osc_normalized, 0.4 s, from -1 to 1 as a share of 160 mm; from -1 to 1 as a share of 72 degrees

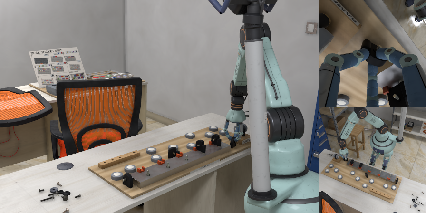R 355 -277 61, 1 0 -100, -28 96 0, 15, tips 0 -15 146, 13 7 147, -14 7 146. Base. Camera -651 1129 748, 71 -64 -30, -67 -75 2

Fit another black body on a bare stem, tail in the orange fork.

[0.001, 0.014, 0.110, 0.000, 0.000, -0.014, 0.99, 0.000, 0.000, 0.000, 0.000, 0.000, 0.000, 0.000, 0.000, 0.000, 0.000, 0.000, 0.000]
